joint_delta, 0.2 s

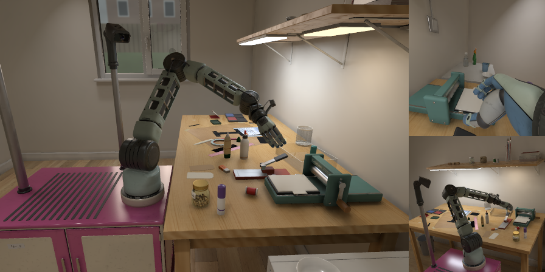R joints 111 -42 92 120 -16 23 121, 826 -178 159, 59 -24 -77, -20 -97 15, 42, tips 13 12 105, 18 67 105, 3 66 105, -11 65 102, -24 66 92. Camera 488 -1070 469, 5 95 -30, 100 -5 0

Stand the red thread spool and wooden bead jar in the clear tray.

R496493480538455413459502t500499500i500501500m500502500r500503500l500504499
